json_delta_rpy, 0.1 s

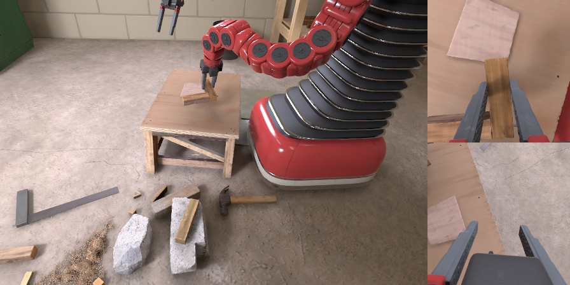R 657 -352 482, 28 40 -88, 82 -57 0, 62. L 472 -108 330, 5 -38 -92, -97 -22 4, 31. Camera 559 870 823, -10 -77 -63, -99 9 5

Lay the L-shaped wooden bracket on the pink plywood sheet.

{"right": {"position": {"x": 0.1, "y": -0.3, "z": -0.3}}, "left": {"position": {"x": 2.7, "y": -23.0, "z": -3.0}, "rotation": {"roll": 1.8, "pitch": 0.1, "yaw": -1.2}, "grip": 0.00}}
